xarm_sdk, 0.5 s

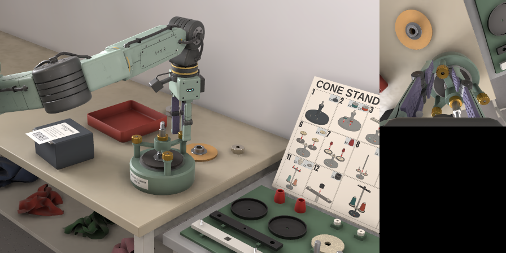R 595 -323 915, 0 0 -100, -46 -89 0, 35. Base. Camera -433 -1293 1571, 67 62 -42, 69 -73 2
arm.set_servo_cartesian([595.3, -323.3, 914.7, 180.0, 0.0, -27.2])
arm.set_gripper_position(247)
base.move(0.0, 0.0, 0.0)

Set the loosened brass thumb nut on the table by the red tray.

arm.set_servo_cartesian([595.0, -323.3, 915.0, 179.9, 0.1, -94.1])
base.move(-0.1, 0.0, 0.0)
